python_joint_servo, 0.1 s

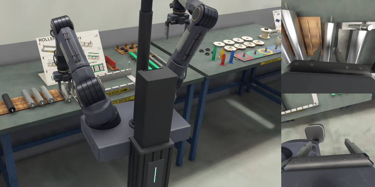R joints 14 -13 4 94 -19 95 -12, 294 -362 402, 0 0 -100, 0 -100 0, 110. L joints -6 50 -12 88 -16 43 11, 531 208 43, 0 0 -100, 1 -100 0, 43. Torso joints 581. Base. Camera -1126 573 981, 77 -40 -49, -43 -90 6
right.servo_j([0.245, -0.222, 0.078, 1.637, -0.329, 1.660, -0.209])
right.gripper.move(0.110)
left.servo_j([-0.112, 0.879, -0.208, 1.531, -0.274, 0.751, 0.193])
left.gripper.move(0.043)
torso.move(0.581)
base.move(0.000, 0.000, 0.000)

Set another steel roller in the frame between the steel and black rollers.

left.servo_j([-0.103, 0.909, -0.210, 1.530, -0.275, 0.719, 0.195])
